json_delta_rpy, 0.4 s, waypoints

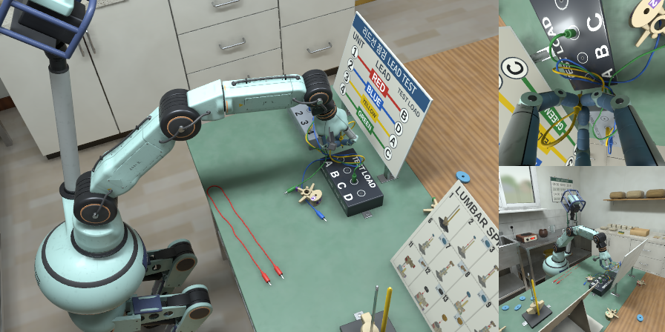R 681 -97 124, 30 4 -95, -61 78 -16, 6, tips 0 -14 133, 5 3 139, -10 9 133. Base. Camera 178 -1123 1322, 15 65 -74, 94 -32 -10

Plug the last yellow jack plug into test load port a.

{"arm": {"position": {"x": 0.0, "y": 0.1, "z": -6.9}, "rotation": {"roll": 0.3, "pitch": 0.6, "yaw": 0.0}, "grip": 0.00, "thumb": {"thumb_x": 0.0, "thumb_y": 7.6, "thumb_z": -5.4}, "index": {"index_x": -4.5, "index_y": -1.7, "index_z": -3.4}, "middle": {"middle_x": 8.3, "middle_y": -9.2, "middle_z": -8.1}}, "base": {"forward": 0.1, "left": 0.0, "turn_left": 0.0}}
